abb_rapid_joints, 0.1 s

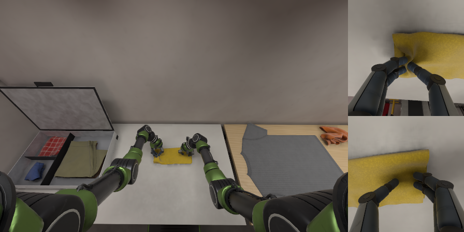R joints -8 11 61 42 -72 84, 502 -92 23, 0 0 -100, 0 -100 0, 30, tips 0 -24 145, 12 23 146, -12 23 147. L joints -3 24 43 41 -85 89, 493 129 34, -32 0 -95, 0 -100 0, 0, tips 0 12 146, 12 -5 147, -12 -4 147. Torso joints 804. Base. Head 0 52. Camera 110 1 1003, 62 0 -79, 0 -100 0
T_ROB_R: MoveAbsJ [-7.7,11.1,61.3,42.4,-71.8,84.0], vmax, fine, tool0;
T_ROB_R: g_MoveTo 29.5;
T_ROB_R: Set_thumb [0.0,-23.7,145.3];
T_ROB_R: Set_index [11.5,23.0,146.3];
T_ROB_R: Set_middle [-11.5,22.9,146.6];
T_ROB_L: MoveAbsJ [-2.7,23.7,42.7,40.8,-84.7,88.7], vmax, fine, tool0;
T_ROB_L: g_MoveTo 0.0;
T_ROB_L: Set_thumb [0.0,11.6,146.0];
T_ROB_L: Set_index [11.5,-5.1,147.1];
T_ROB_L: Set_middle [-11.5,-4.4,146.6];
Set_torso [804.4];
Set_base [0.0,0.0,0.0];
Set_head [0.1,51.9];

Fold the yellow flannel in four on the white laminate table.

T_ROB_R: MoveAbsJ [-7.6,11.2,61.0,42.5,-71.7,83.8], vmax, fine, tool0;
T_ROB_R: g_MoveTo 31.7;
T_ROB_R: Set_thumb [0.0,-23.8,146.1];
T_ROB_R: Set_index [11.5,25.3,146.9];
T_ROB_R: Set_middle [-11.5,25.4,147.3];
T_ROB_L: MoveAbsJ [-2.7,23.5,42.3,40.9,-83.6,87.8], vmax, fine, tool0;
T_ROB_L: Set_thumb [0.0,-5.9,138.0];
T_ROB_L: Set_index [11.5,8.3,140.7];
T_ROB_L: Set_middle [-11.5,7.1,141.3];
Set_base [-0.1,0.0,0.0];
